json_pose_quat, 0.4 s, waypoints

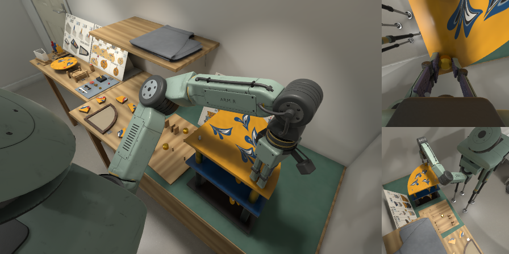R 464 -352 1122, 1 0 -100, 86 -52 0, 28. Base. Camera 116 -299 1604, 64 29 -71, 41 -91 0
{"arm": {"position": [0.464, -0.352, 1.122], "rotation": [0.001, -0.871, -0.491, -0.004], "gripper": 0.028}, "base": [0.000, 0.000, 0.000]}

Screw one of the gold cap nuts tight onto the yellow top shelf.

{"arm": {"position": [0.464, -0.351, 1.122], "rotation": [0.000, -0.992, -0.129, -0.003], "gripper": 0.000}}
